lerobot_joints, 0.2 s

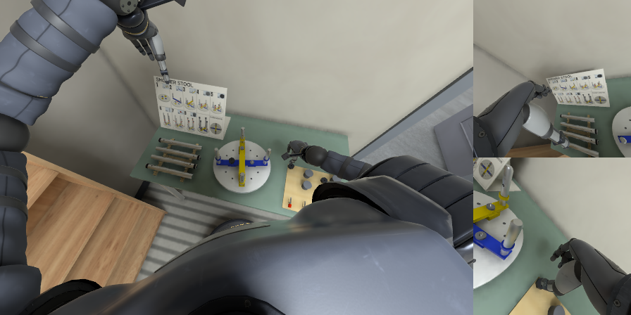R joints -27 56 -12 113 7 -47 64, 371 -397 135, 1 0 -100, 95 -30 2, 26, tips 15 18 125, 15 75 125, 6 43 74, -10 40 66, -21 39 60. L joints 87 17 -67 91 52 -97 63, 603 24 539, 0 0 -100, -100 0 0, 96, tips 15 12 123, 21 -106 124, 4 -106 125, -13 -107 122, -28 -104 102. Torso joints 845. Base. Head -20 62. Camera 111 -22 819, 44 -16 -88, -34 -94 0
{"right_j1.pos": -26.5, "right_j2.pos": 56.0, "right_j3.pos": -11.7, "right_j4.pos": 112.8, "right_j5.pos": 6.5, "right_j6.pos": -46.6, "right_j7.pos": 64.3, "right_grip.pos": 27, "right_thumb_x.pos": 15.2, "right_thumb_y.pos": 17.9, "right_thumb_z.pos": 124.6, "right_index_x.pos": 15.4, "right_index_y.pos": 75.0, "right_index_z.pos": 125.1, "right_middle_x.pos": 6.0, "right_middle_y.pos": 43.3, "right_middle_z.pos": 74.3, "right_ring_x.pos": -10.1, "right_ring_y.pos": 40.3, "right_ring_z.pos": 66.2, "right_little_x.pos": -21.4, "right_little_y.pos": 39.4, "right_little_z.pos": 59.9, "left_j1.pos": 86.9, "left_j2.pos": 17.5, "left_j3.pos": -66.9, "left_j4.pos": 90.6, "left_j5.pos": 51.8, "left_j6.pos": -97.5, "left_j7.pos": 62.6, "left_grip.pos": 100, "left_thumb_x.pos": 15.1, "left_thumb_y.pos": 12.0, "left_thumb_z.pos": 123.1, "left_index_x.pos": 21.1, "left_index_y.pos": -105.7, "left_index_z.pos": 124.2, "left_middle_x.pos": 4.0, "left_middle_y.pos": -106.2, "left_middle_z.pos": 125.3, "left_ring_x.pos": -12.5, "left_ring_y.pos": -106.9, "left_ring_z.pos": 121.5, "left_little_x.pos": -28.1, "left_little_y.pos": -104.4, "left_little_z.pos": 102.2, "t1.pos": 845.0, "forward.pos": 0.0, "left.pos": 0.0, "turn_left.pos": 0.0, "pan.pos": -19.9, "tilt.pos": 62.0}

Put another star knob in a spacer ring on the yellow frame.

{"right_j1.pos": -27.3, "right_j2.pos": 55.2, "right_j3.pos": -12.6, "right_j4.pos": 104.9, "right_j5.pos": 5.2, "right_j6.pos": -38.6, "right_j7.pos": 64.4, "right_grip.pos": 27, "right_thumb_x.pos": 15.2, "right_thumb_y.pos": 18.1, "right_thumb_z.pos": 123.9, "right_index_x.pos": 15.2, "right_index_y.pos": 75.2, "right_index_z.pos": 125.1, "right_middle_x.pos": 6.0, "right_middle_y.pos": 43.8, "right_middle_z.pos": 74.1, "right_ring_x.pos": -10.3, "right_ring_y.pos": 40.2, "right_ring_z.pos": 65.5, "right_little_x.pos": -21.1, "right_little_y.pos": 39.4, "right_little_z.pos": 60.0, "left_j1.pos": 86.9, "left_j2.pos": 17.5, "left_j3.pos": -66.9, "left_j4.pos": 90.6, "left_j5.pos": 51.8, "left_j6.pos": -97.5, "left_j7.pos": 62.6, "left_grip.pos": 100, "left_thumb_x.pos": 15.1, "left_thumb_y.pos": 12.0, "left_thumb_z.pos": 123.1, "left_index_x.pos": 21.1, "left_index_y.pos": -105.7, "left_index_z.pos": 124.2, "left_middle_x.pos": 4.0, "left_middle_y.pos": -106.2, "left_middle_z.pos": 125.3, "left_ring_x.pos": -12.5, "left_ring_y.pos": -106.9, "left_ring_z.pos": 121.5, "left_little_x.pos": -28.1, "left_little_y.pos": -104.4, "left_little_z.pos": 102.2, "t1.pos": 845.3, "forward.pos": 0.0, "left.pos": 0.0, "turn_left.pos": 0.0, "pan.pos": -19.8, "tilt.pos": 61.9}
